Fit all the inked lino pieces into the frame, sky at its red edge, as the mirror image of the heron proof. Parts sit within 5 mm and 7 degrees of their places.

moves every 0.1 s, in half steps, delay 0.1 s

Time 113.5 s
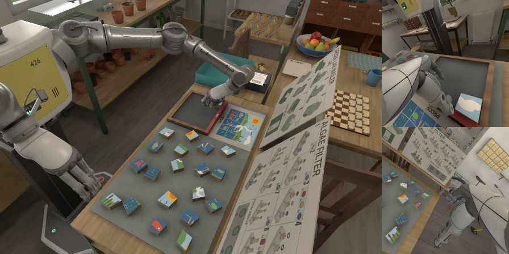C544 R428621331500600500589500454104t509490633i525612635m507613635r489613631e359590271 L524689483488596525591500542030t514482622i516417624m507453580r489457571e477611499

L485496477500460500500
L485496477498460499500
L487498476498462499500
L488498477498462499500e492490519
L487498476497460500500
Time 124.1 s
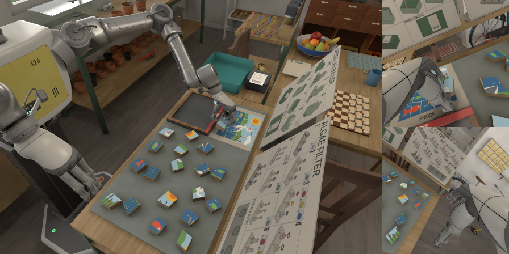C544 R428621331500600500589500454104t509490633i525612635m507613635r489613631e359590271 L533688448487596477411499546020t516475622i518425623m507452568r489453560e461600529

L496496533500538500500
L494496535503536500500e508474488
L491496532503538500500
L488498532502542501500
L490496531499542502500
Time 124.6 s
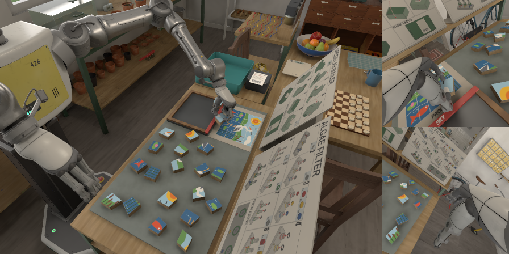C544 R428621331500600500589500454104t509490633i525612635m507613635r489613631e359591271 L532687457481597482431500573020t516475622i518425623m507452568r489453560e462596528

L488498532499542502500
L490498533502542501500
L490498533502542501500
L491498532502542501500
L491498535500540500500
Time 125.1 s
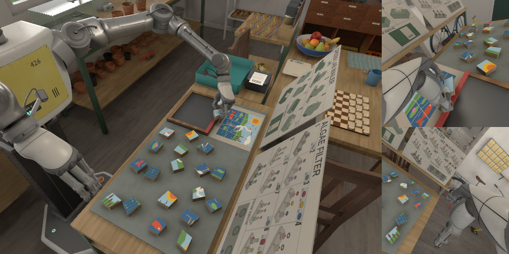C544 R428621331500600500589500454104t509490633i525612635m507613635r489613631e359591271 L530687466476597490462500592020t516475622i518425623m507452568r489453560e462603528

L490498533502540501500
L491498535502540501500
L491496532502542501500e521518466
L490498533500542500500e523514464
L491496532500540500500
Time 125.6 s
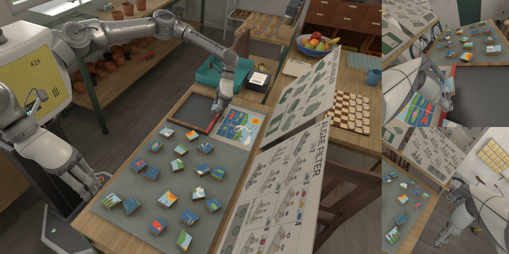C544 R428621331500600500589500454104t509490633i525612635m507613635r489613631e359590271 L528687476475597499497501600020t516475622i518425623m507452568r489453560e466607522

L490498533502540501500
L491498535503540500500
L493498530503538500500
L492500525502532501500
L492502519502526501500
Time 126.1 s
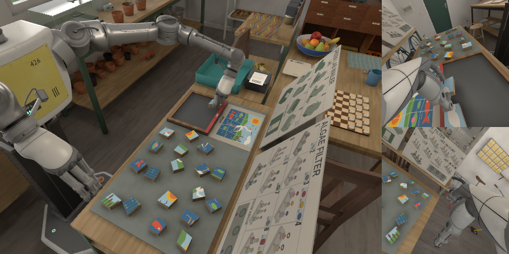C544 R428621331500600500589500454104t509490633i525612635m507613635r489613631e359590271 L527688484476597507530501595020t516475622i518425623m507452568r489453560e470611515

L494502513503516500500
L495502506503510500500
L496504502
hold
L497500500
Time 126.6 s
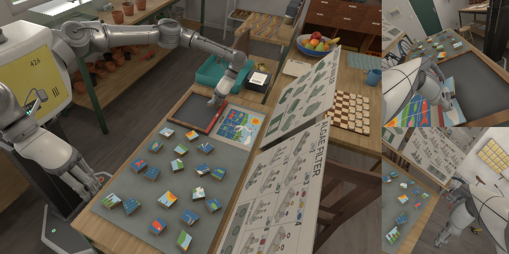C544 R428621331500600500589500454104t509490633i525612635m507613635r489613631e359590271 L527689486476597510538500592020t516475622i518425623m507452568r489453560e471612513

hold
L496498499
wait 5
L494496498
hold
hold
